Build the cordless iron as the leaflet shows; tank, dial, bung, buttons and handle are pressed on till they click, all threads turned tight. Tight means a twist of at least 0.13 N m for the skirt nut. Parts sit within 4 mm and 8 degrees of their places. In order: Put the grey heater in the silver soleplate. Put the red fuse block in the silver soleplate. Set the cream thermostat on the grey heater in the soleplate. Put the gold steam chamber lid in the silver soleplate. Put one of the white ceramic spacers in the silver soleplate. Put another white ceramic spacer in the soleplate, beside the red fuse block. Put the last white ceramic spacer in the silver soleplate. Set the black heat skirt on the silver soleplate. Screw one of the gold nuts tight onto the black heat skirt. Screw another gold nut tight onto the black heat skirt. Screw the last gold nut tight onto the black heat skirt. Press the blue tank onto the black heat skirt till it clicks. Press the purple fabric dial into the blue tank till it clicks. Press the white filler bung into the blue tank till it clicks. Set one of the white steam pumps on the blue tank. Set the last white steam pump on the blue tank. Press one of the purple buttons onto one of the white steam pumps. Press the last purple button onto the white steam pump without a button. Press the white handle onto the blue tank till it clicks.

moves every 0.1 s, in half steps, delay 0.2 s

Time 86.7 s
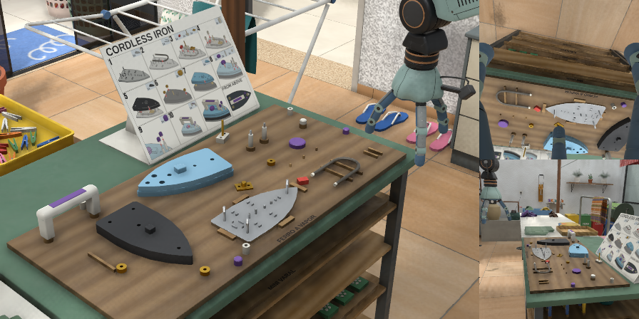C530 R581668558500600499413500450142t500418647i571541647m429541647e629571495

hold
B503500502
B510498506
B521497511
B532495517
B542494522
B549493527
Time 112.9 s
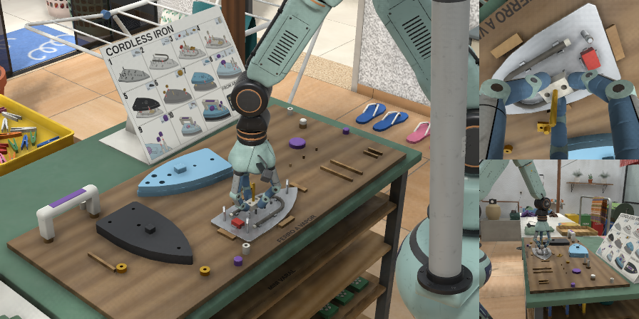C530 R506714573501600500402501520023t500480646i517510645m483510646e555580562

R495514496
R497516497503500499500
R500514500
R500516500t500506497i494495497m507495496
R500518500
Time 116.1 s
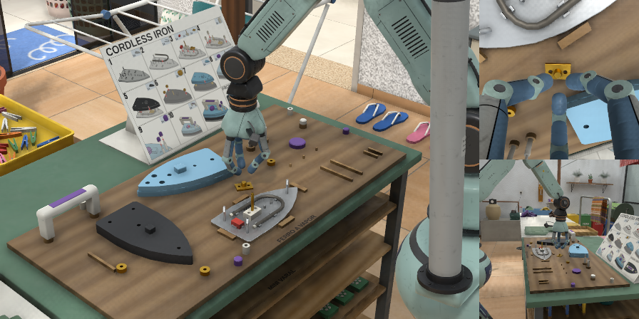C530 R502713604501600499404501527016t500484645i514508644m487508645e553586576

Rt500496502i503502502m495503503
R501504498m493504504
R501516498500502500500
R503526499
R503520499500502500500
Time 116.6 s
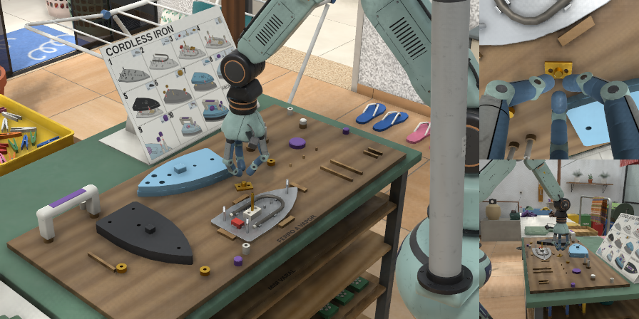C530 R502714604501600500404501527015t500484646i513507645m487507645e553587576

R500510500
R500514500
R500524500
R500518500
R500506500
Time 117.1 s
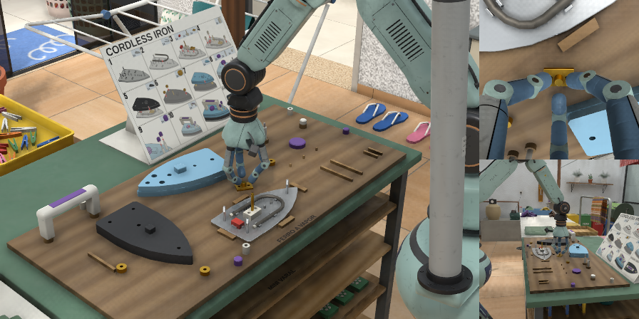C530 R502720604501600500404501529020t500482647i515509646m485509647e550590578

Rt500505500i497498500m504498500
hold
Rt500505500i496498500m504498500
Rt500505500i496498500m505497500
Rt500505500i496498500m500500499
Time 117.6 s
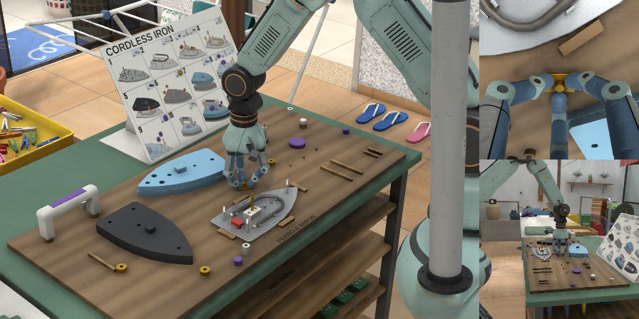C530 R502721604501600500404501529015t500485647i514508646m487508647e550590578

Rt500499500i496498500m500500499
Rt500502498i497498498m506496497
Rt500506496i492495495m511494495
Rt500512494i489493492m515492492
Rt500508496i492496495m510495495
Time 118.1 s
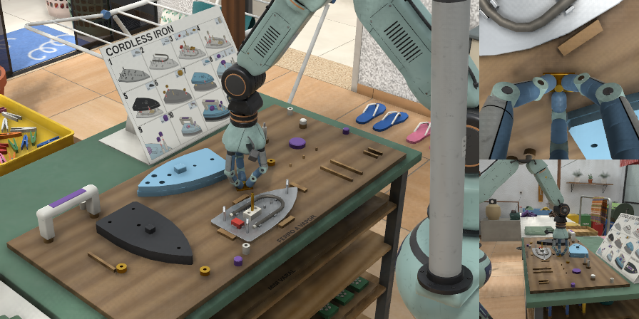C530 R502721604501600500404501529008t500488646i510506646m489506646e550590578

hold
Rt500507497i492496496m509494495
Ri492495496
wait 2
R500478500500488500500t500508496i491494495m510494495
R502458495500474500500m511494494
R518450469499462502500t500509496m511493494
R535460441498454499500i490494494
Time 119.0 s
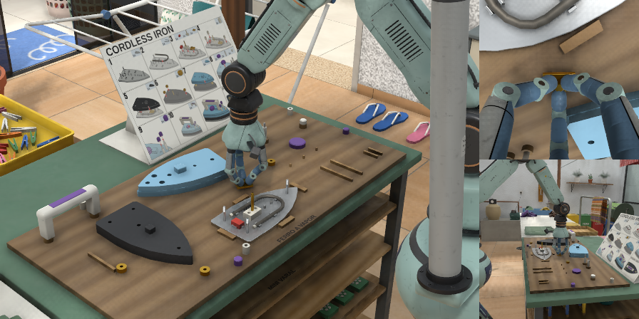C530 R502718604501600500403501522007t500489646i510505646m490506646e550589577

R545480424500450500500m512492493
R548504423500450500500t500510494i488493492m513492492
R539518436498458499500
R527520453498468499500i488493493
R513514475498482499500t500510495
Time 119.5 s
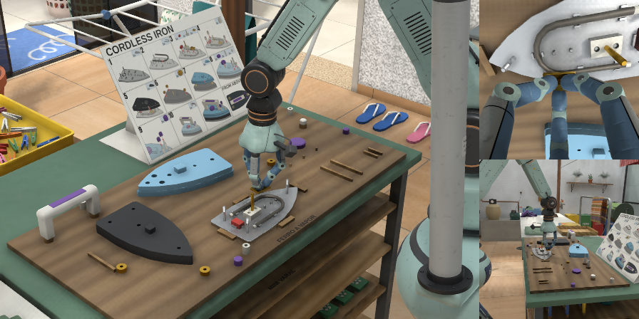C530 R513713586500600500403500477006t500489646i510505646m490506646e560579568

R504506491
hold
R502500501500500500500
hold
hold
R500504500505506502500
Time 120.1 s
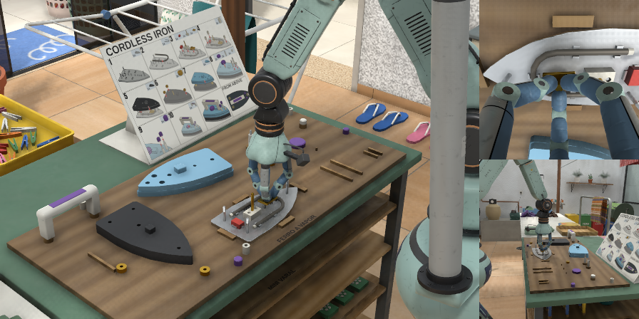C530 R515715583500600499405500469006t500489646i510505646m490506646e559579567

R502508501509510504500
R503512499
R501514498502502501500m512491492
R500514500
R500510500
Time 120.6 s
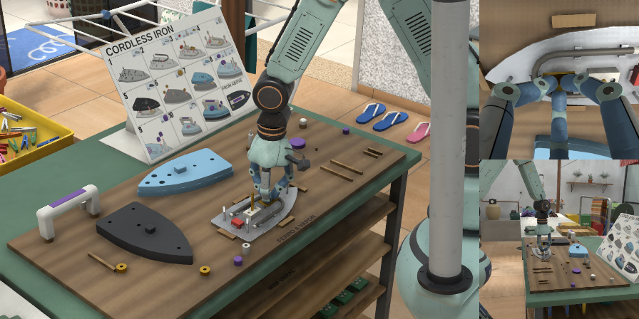C530 R515717583498600503404499473006t500489646i510505646m490506646e559579566

hold
R500502500
hold
hold
Rt500508496i491495495m510493494
